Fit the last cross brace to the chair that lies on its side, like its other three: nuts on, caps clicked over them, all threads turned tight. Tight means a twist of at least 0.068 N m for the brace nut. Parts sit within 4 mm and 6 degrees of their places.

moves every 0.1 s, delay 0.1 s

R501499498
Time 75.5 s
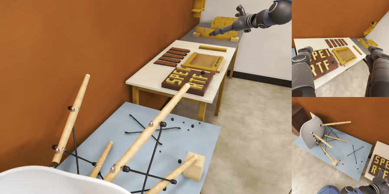C531 R609579562469532590584464542152t500408677i515590678m485590678e690465515

R501497498
R500492498e499496503
R500486499e498489503
R500481498e497483503
R501478498e499480503
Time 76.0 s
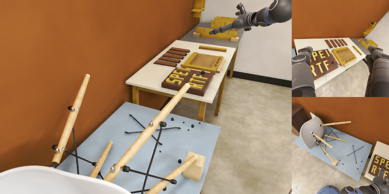C531 R609575562469532590584464542152t500408677i515590678m485590678e690460515

R501473498e503478504
R501470499e506477504
R501473499e503479504
R500476498e499480503
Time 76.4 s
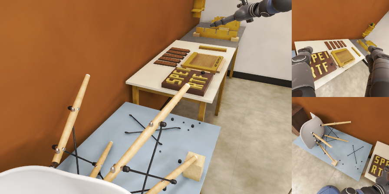C531 R609564562469532590584464542152t500408677i515590678m485590678e692450515

R500477498e498480503
R500477498e498479503
R501477498e498479503
R501477498e498479503
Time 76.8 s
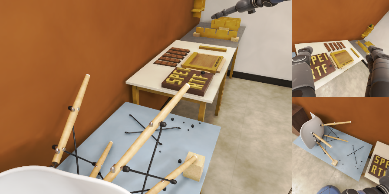C531 R609555562469532590584464542152t500408677i515590678m485590678e692441515

R501476498e499480503
R500476498e499480503
R500477498e499480503
R500477498e499480503
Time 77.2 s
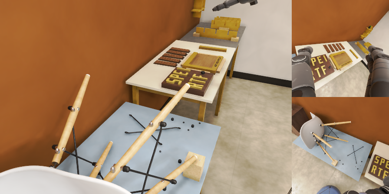C531 R609545562469532590584464542152t500408677i515590678m485590678e692431515

R501478498e498481503
R501478498e499480503
R501478498e498480503
R500478498e498480503
